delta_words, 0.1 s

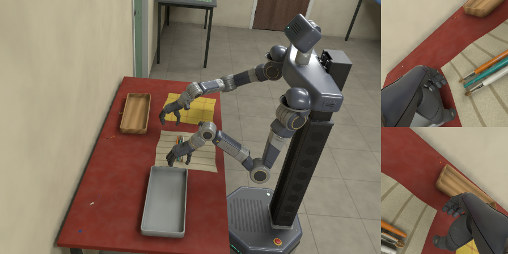R -22 1083 1473, 1 100 0, -100 1 7, 57, tips 15 11 124, 21 82 125, 4 83 125, -12 83 122, -27 85 109. L 36 1096 1187, 0 100 0, 100 0 -3, 56, tips 15 -11 124, 21 -83 125, 4 -83 125, -13 -83 122, -27 -85 109. Base. Camera 1135, 5 60 80, 100 -8 0

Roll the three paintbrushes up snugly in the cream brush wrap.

R left 22 down 8 near 21 tipaway 0 close 1i500500500m500500500r500500500l500500500 L up 6 away 2 tipaway 0 open 1t500500500i500500500m500501500r500500500l500500500 B500500500
